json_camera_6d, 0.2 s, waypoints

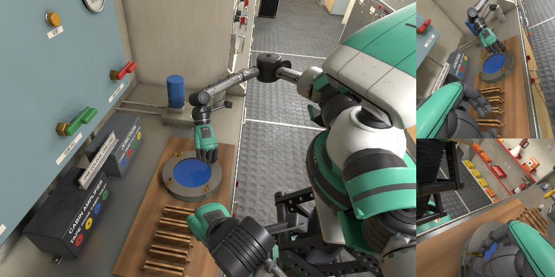R 5 74 901, -4 73 68, 27 66 -70, 0, tips 38 35 124, 22 58 125, 6 43 74, -10 40 66, -21 39 59. L 16 211 514, -3 74 68, 34 64 -69, 25, tips 15 -27 124, 23 -67 126, 6 -68 125, -10 -40 66, -22 -39 59. Base. Camera 722, 4 -74 -68
{"right": {"position": [0.005, 0.074, 0.901], "rotation": [0.962, -0.159, 0.222, 0.271, 0.662, -0.699], "gripper": 0.000, "thumb": [0.038, 0.035, 0.124], "index": [0.022, 0.058, 0.125], "middle": [0.006, 0.043, 0.074], "ring": [-0.010, 0.040, 0.066], "little": [-0.021, 0.039, 0.059]}, "left": {"position": [0.016, 0.211, 0.514], "rotation": [0.941, -0.204, 0.270, 0.337, 0.645, -0.686], "gripper": 0.025, "thumb": [0.015, -0.027, 0.124], "index": [0.023, -0.067, 0.126], "middle": [0.006, -0.068, 0.125], "ring": [-0.010, -0.040, 0.066], "little": [-0.022, -0.039, 0.059]}, "base": [0.000, 0.000, 0.000]}

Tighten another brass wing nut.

{"right": {"position": [0.005, 0.073, 0.903], "rotation": [0.994, -0.043, 0.097, 0.100, 0.679, -0.727], "gripper": 0.000, "thumb": [0.039, 0.043, 0.121], "index": [0.021, 0.051, 0.124], "middle": [0.006, 0.044, 0.074], "ring": [-0.010, 0.040, 0.066], "little": [-0.021, 0.039, 0.059]}, "left": {"position": [0.017, 0.211, 0.514], "rotation": [0.941, -0.203, 0.271, 0.337, 0.645, -0.686], "gripper": 0.025, "thumb": [0.015, -0.027, 0.124], "index": [0.024, -0.067, 0.125], "middle": [0.006, -0.068, 0.125], "ring": [-0.010, -0.041, 0.065], "little": [-0.021, -0.039, 0.059]}, "base": [0.000, 0.000, 0.000]}
